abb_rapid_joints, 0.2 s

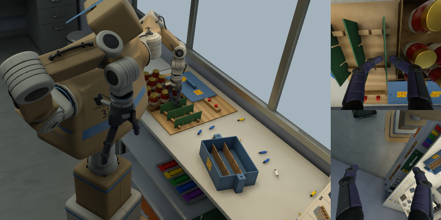R joints 153 31 -105 117 -84 56 82, 266 -221 510, 0 0 -100, 0 100 0, 126, tips 0 -74 146, 0 74 147. L joints 94 126 -137 95 -46 -5 32, -15 613 66, 0 0 -100, -90 44 0, 15, tips 0 17 146, 0 -15 146. Torso joints 649. Base. Camera 741 -852 1222, -39 71 -59, 85 53 7
T_ROB_R: MoveAbsJ [152.9,31.0,-104.7,117.4,-83.7,56.0,82.5], vmax, fine, tool0;
T_ROB_R: g_MoveTo 126.1;
T_ROB_R: Set_thumb [0.0,-74.4,146.1];
T_ROB_R: Set_index [0.0,73.6,146.7];
T_ROB_L: MoveAbsJ [93.9,125.7,-137.0,94.7,-46.2,-5.4,31.8], vmax, fine, tool0;
T_ROB_L: g_MoveTo 15.5;
T_ROB_L: Set_thumb [0.0,16.6,146.1];
T_ROB_L: Set_index [0.0,-15.5,146.3];
Set_torso [648.9];
Set_base [0.0,0.0,0.0];

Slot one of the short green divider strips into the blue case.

T_ROB_R: MoveAbsJ [152.9,30.9,-104.6,117.4,-83.7,56.0,82.5], vmax, fine, tool0;
T_ROB_L: g_MoveTo 6.5;
T_ROB_L: Set_thumb [0.0,11.6,146.1];
T_ROB_L: Set_index [0.0,-11.5,146.3];
Set_base [0.1,0.0,0.0];
